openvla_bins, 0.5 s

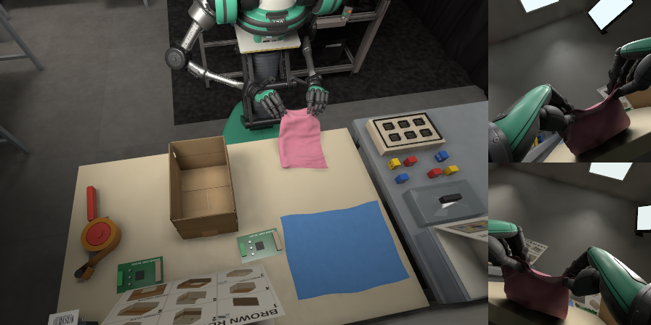R 151 -194 1056, 57 81 -14, 6 -21 -98, 0, tips 15 39 125, 21 50 126, 6 48 125, -13 47 122, -27 49 110. L 260 -200 1071, -20 96 -19, -5 19 98, 0, tips 15 -41 125, 22 -52 126, 2 -47 125, -13 -47 122, -27 -49 109. Base. Camera 1711, 0 -51 -86

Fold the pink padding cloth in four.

128 123 119 129 127 128 0 128 128 128 128 128 128 128 128 128 128 128 128 128 128 128 128 123 119 129 127 129 2 128 128 128 128 128 128 128 128 128 128 128 128 128 128 128 128 128 128
